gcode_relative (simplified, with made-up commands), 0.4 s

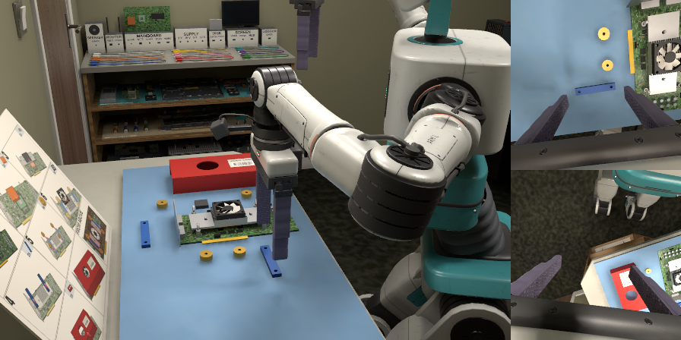R 339 -155 1126, 0 0 -100, 0 100 0, 128. L 311 311 923, 0 0 -100, 46 -89 1, 105. Base. Camera 137 1061 1393, 24 -88 -41, -97 -26 0

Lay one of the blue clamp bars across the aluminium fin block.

T2 G91 G1 X-1.0 Y0.1 Z-12.7
